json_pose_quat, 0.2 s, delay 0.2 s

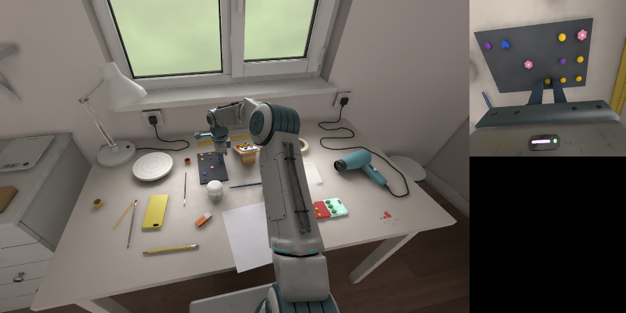R 693 62 771, 0 0 -100, 100 -1 0, 19. Base. Head -11 42. Camera 5 134 1421, 72 -14 -67, -20 -98 0
{"arm": {"position": [0.693, 0.062, 0.771], "rotation": [0.001, -0.710, -0.705, 0.001], "gripper": 0.019}, "base": [0.000, 0.000, 0.000], "head": [-0.197, 0.740]}

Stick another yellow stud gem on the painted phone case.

{"arm": {"gripper": 0.010}}
